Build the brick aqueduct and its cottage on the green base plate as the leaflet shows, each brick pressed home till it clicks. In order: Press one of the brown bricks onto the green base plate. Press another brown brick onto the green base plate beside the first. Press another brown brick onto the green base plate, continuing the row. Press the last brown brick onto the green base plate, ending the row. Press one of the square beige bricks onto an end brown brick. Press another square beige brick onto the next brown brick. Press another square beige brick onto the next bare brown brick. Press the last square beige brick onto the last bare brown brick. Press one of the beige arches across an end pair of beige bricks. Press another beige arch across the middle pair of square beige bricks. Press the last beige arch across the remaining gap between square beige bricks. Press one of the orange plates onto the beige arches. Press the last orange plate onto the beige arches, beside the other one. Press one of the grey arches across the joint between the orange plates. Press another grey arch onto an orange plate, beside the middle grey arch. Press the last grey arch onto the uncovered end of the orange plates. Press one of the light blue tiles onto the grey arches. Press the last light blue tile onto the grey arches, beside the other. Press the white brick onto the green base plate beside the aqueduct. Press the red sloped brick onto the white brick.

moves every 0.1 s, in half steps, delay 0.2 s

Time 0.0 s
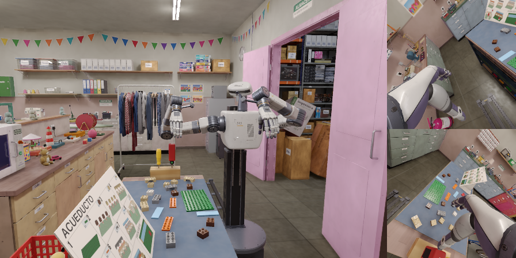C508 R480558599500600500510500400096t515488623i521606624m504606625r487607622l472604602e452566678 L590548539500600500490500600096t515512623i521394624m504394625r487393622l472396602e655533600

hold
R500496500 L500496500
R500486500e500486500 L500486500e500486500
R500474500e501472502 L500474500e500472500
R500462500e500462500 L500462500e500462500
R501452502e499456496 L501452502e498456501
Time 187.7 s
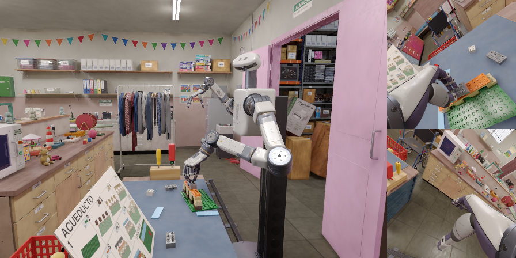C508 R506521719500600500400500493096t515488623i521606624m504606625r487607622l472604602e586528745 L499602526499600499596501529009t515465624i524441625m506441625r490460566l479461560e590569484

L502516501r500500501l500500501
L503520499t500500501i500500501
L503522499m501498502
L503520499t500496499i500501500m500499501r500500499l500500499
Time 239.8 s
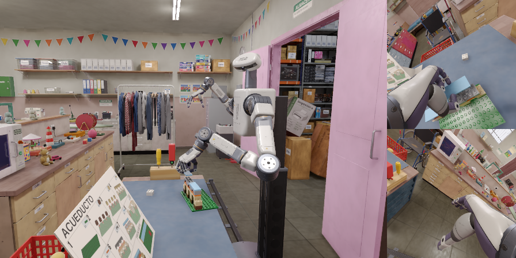C508 R506521719500600500400500493096t515488623i521606624m504606625r487607622l472604602e586528745 L494599536503599510596494528016t517474607i517432608m507455563r490457556l478458551e581578494

L502524501501500498500
L500514500
hold
L500502500
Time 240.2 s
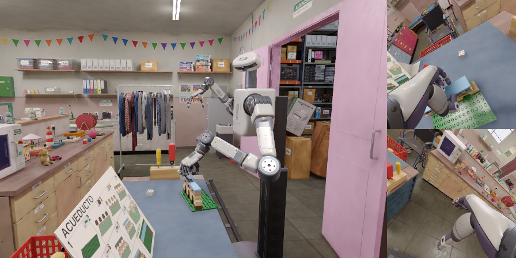C508 R506521719500600500400500493096t515488623i521606624m504606625r487607622l472604602e586528745 L496604539504599510595493531016t517474607i517432608m507455563r490457556l478458551e583581496

hold
hold
hold
L501508496504502505500
L501514491507504507500
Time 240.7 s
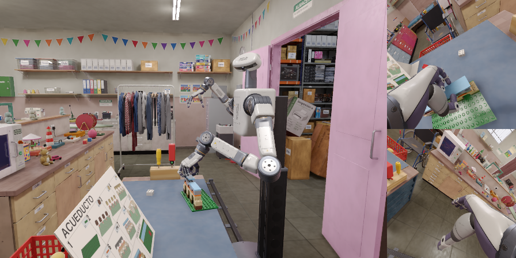C508 R506521719500600500400500493096t515488623i521606624m504606625r487607622l472604602e586528745 L496605539504599511595493531016t517474607i517432608m507455563r490457556l478458551e584581496

L503512492505504506500
L501506496
L501506498
L501508498
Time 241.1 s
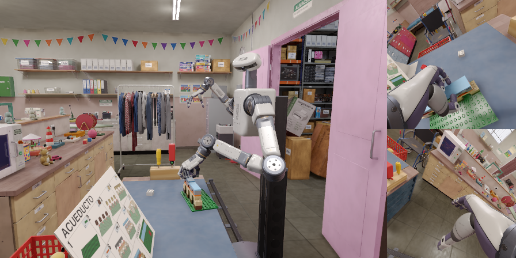C508 R506521719500600500400500493096t515488623i521606624m504606625r487607622l472604602e586528745 L496607538500599514596496529016t517474607i517432608m507455563r490457556l478458551e588579495

L500508500
L498510499
hold
hold
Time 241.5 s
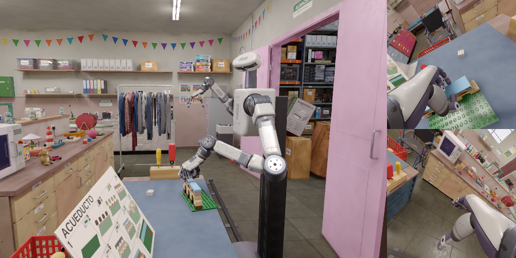C508 R506521719500600500400500493096t515488623i521606624m504606625r487607622l472604602e586528745 L496608537500599514596496529016t517474606i517432608m507455563r490457556l478458551e589579495

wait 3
L498504499t500497499i501504499
L498502499t500499500i500501500
Lt500502500i500498500
L498500499t499505501i499496500
L500490500i499496500
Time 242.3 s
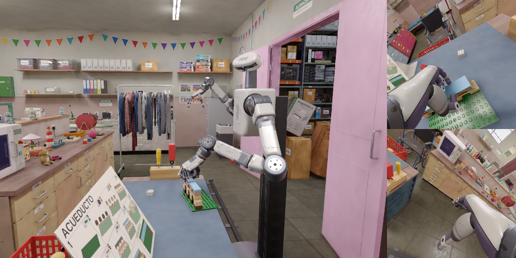C508 R506521719500600500400500493096t515488623i521606624m504606625r487607622l472604602e586528745 L496608537500599514596496529016t518474606i517432608m507455563r490457556l478458551e589579495

L500480500t500496500i500506500m500501512r500503510l501503509
L500484500497500501500t501488500i502512500
L502496501494500498500i502512500
L502502501491500499500t500491500i500505500r500500503
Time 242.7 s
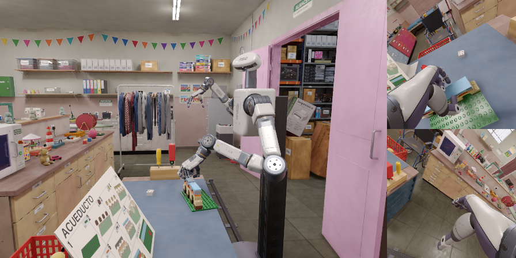C508 R506521719500600500400500493096t515488623i521606624m504606625r487607622l472604602e586528745 L496606537500599514596496529020t517478607i517430608m507456565r490458558l478459552e588579494

L502502501489500498500i500503500
L502500501489500498500t500502499i501504499
L502500501492500497500t501498496i502511495m500500497r500500498l500499498
L502502501492500497500t500499500i499500500m499500500r500500501l500499500
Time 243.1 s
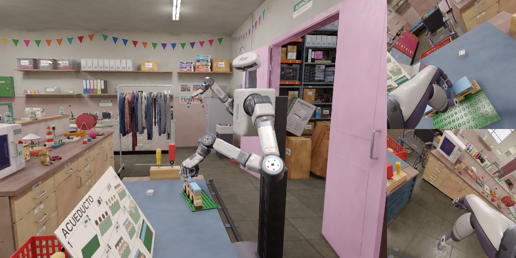C508 R506521719500600500400500493096t515488623i521606624m504606625r487607622l472604602e586528745 L497606537501600508596497529002t517465607i518440608m507456574r490460566l479461559e586580495

L503502499491500499500t500496499i500502499m500500499r500500499l500500499
L502506501t500500502i499494503m500500502r500500501l500500501
L500510500t500500501m500500501
L500520500
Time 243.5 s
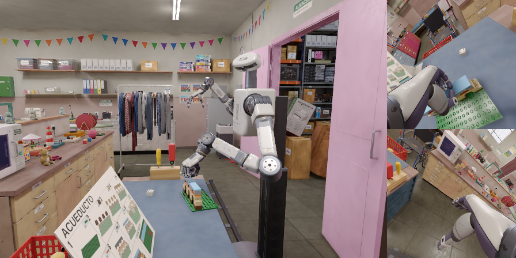C508 R506521719500600500400500493096t515488623i521606624m504606625r487607622l472604602e586528745 L497606537503600502596497529000t518464606i519445606m506456573r490460566l479461559e584580496

L500530500
L502542501
L502550501t500501502i499497503
L503550499i499497505
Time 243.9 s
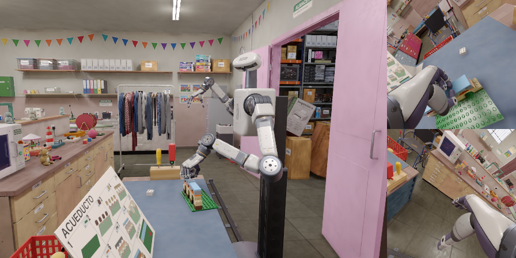C508 R507521720500600500400500493096t515488623i521606624m504606625r487607622l472604602e586528745 L497607537501600501596499529000t518463605i519444605m506456574r490460566l479461559e585580496

L503544499t500502504i499496506
Li498495507
Lt500503505i498494508
Lt500503506
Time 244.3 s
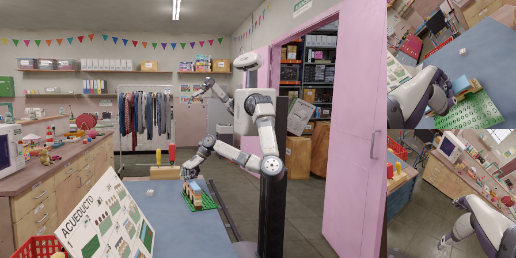C508 R507521720499600500400499493096t515488623i521606624m504606625r487607622l472604602e586528745 L497609537499600501596500529000t517463603i519444604m506456574r490460566l479461559e586581496

Li498493509
L503538499t500508506i497488509
L500510500t500509506i497486509
L498480499t500510506i496485509
L497468498t500509505i497485508
L497468498t500500499i499494502
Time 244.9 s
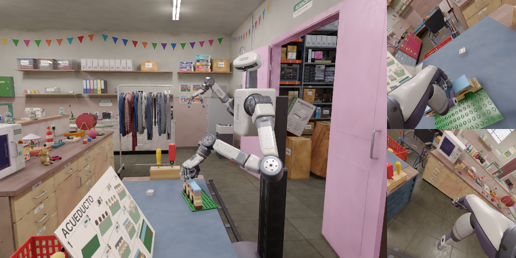C508 R507521720500600500400500493096t515488623i521606624m504606625r487607622l472604602e586528745 L497607537501600501596498529005t517468608i518440609m506456574r490460566l479461559e586581496

L502480501t500497497i501506496
Lt500495496i502509494
hold
L498502499
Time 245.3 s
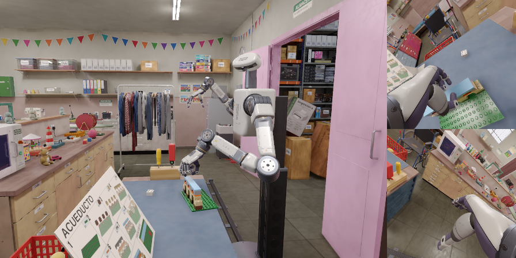C508 R506521719500600500400500493096t515488623i521606624m504606625r487607622l472604602e586528745 L497602537502600501596497529010t517470608i517433612m506456574r490460566l479461559e582580496

hold
hold
hold
Lt501502503i500498503m500500502
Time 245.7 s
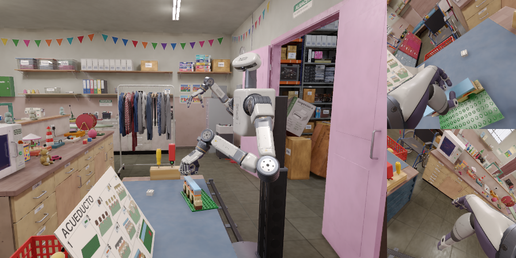C508 R506521719500600500400500493096t515488623i521606624m504606625r487607622l472604602e586528745 L496602537503600501596497529005t517467606i518438608m506456574r490460566l479461559e582580496

L500500500t501512512i498486513m499499516
Lt500528518i502470517m498481539
Lt498538513i503463511m499450546
Li504473502m499445533
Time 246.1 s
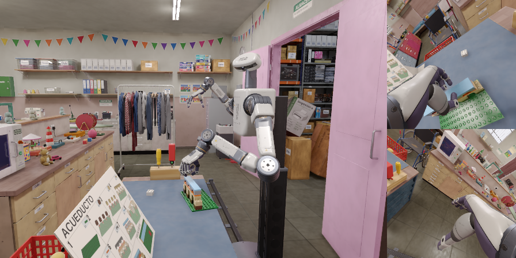C508 R506521719500600500400500493096t515488623i521606624m504606625r487607622l472604602e586528745 L497602537503600501596497529017t518474614i516428618m506457585r490460566l479461559e582580496

Lt498518499i505489499m502462513
Lt499508499i504496499m502479501
hold
hold
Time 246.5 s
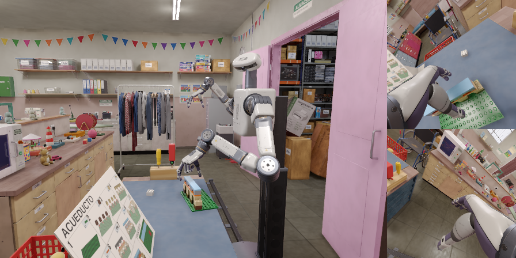C508 R506521719500600500400500493096t515488623i521606624m504606625r487607622l472604602e586528745 L497602537503600501596497529096t516509624i522396625m505402627r490460566l479461559e582580496

L492488502498504499500t500489501i500507501m500506499
L483476503497506501500t500488501i500512501m500511500
L465476505497510501500t500486501i500511500m500511500
L447484510496512499500t499488500m500512500
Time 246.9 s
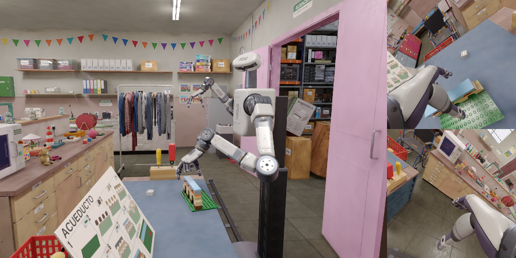C508 R506521719500600500400500493096t515488623i521606624m504606625r487607622l472604602e586528745 L496600537503600500596497527092t515506624i523400626m506398625r490460566l479461559e581580496

L430494513496512499500t499488500i500507499m500512500
L422504515494514501500t500488500i500511500m500512500e437496515
L419510515494516501500t500490500i500512500m500512500
L418510514494516501500t500497500i500511500m500505500
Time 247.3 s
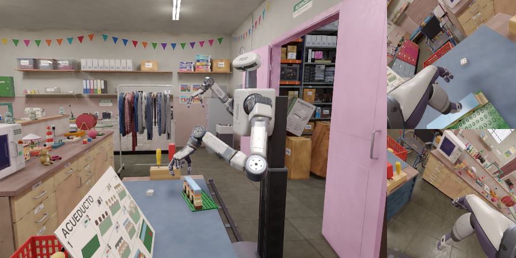C508 R506521719500600500400500493096t515488623i521606624m504606625r487607622l472604602e586528745 L484598539503600497598498519063t515490625i523411625m506414625r490460566l479461559e570580498

L418512514494516501500t500498500i500505500m500505500
L418512514495516504500t500498500i500504500m500503500
L421516513495516504500t500495499m500504499
L423518513494516501500t500498500m500501500
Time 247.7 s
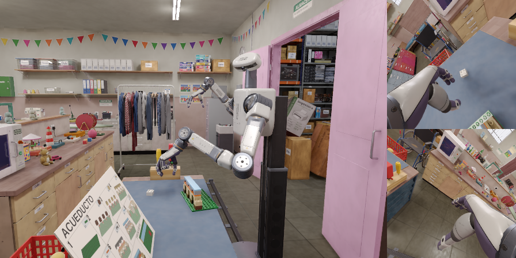C508 R506521719500600500400500493096t515488623i521606624m504606625r487607622l472604602e586528745 L466600542502600492600498508046t515484625i523423625m506423626r490460566l479461559e556579503

L430524513494514501500t501494499i500504499m500504499r500500499
L440530513496512502500t500501500i501500500m500499500r499500500
L454540510496512502500i500499500m500499500r500500501
L467542506496510502500r500500501
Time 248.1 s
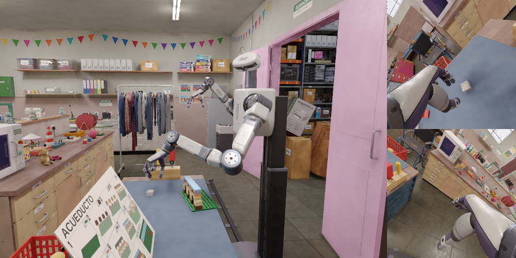C508 R506521719500600500400500493096t515488623i521606624m504606625r487607622l472604602e586528745 L450605545501599488600499497038t515479624i523427625m506426625r490460566l479461559e545577509

L479546503496510502500
L490542500499508502500
L497536501499504502500
L500526500
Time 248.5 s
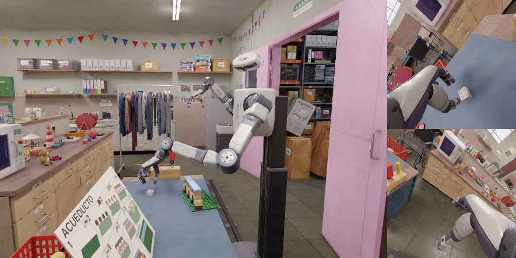C508 R506521719500600500400500493096t515488623i521606624m504606625r487607622l472604602e586528745 L443614546499599485599499489042t515482624i523425625m506425625r490460566l478461559e541576512

L502514501500500500500
hold
L500500500
hold
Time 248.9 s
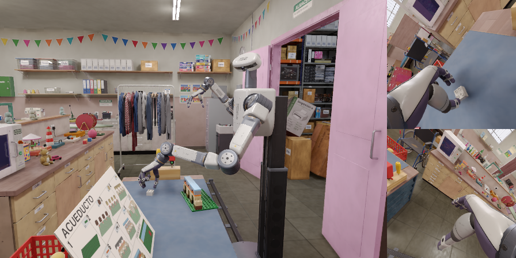C508 R506521719500600500400500493096t515488623i521606624m504606625r487607622l472604602e586528745 L443618546498599485599500488042t515482624i523425625m506425625r490460566l478461559e542578513

L501502498
L502514497
L503528495500498500500t500499500
L502534497t500494500i500502500m500502500r500500499
L500530500t500499500i501500500m500500501
L502518501t500494500i500503500m500503500
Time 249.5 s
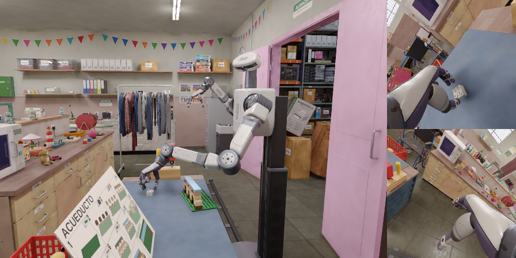C508 R506521719500600500400500493096t515488623i521606624m504606625r487607622l472604602e586528745 L444621545499599485599500488042t515482624i523425625m506425625r490460566l478461559e543578513

Lt500501500i500501500m500501500
L500500500
Lt500497500i500505500m500505500
Lt500496500
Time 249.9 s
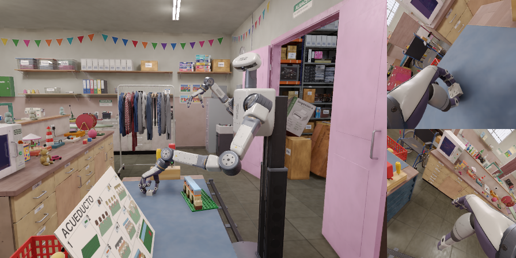C508 R506521719500600500400500493096t515488623i521606624m504606625r487607622l472604602e586528745 L444626545499599485599500489036t515478624i524427625m506427625r490460566l478461559e544579514

Li500505500m500505500
Lt500499500i500505500m500505500
Lt500497499i500501499m500502499
Lt501489498i499504499m500504498r500500498l500500498
Lt502481495i499506498m500506497r500500497
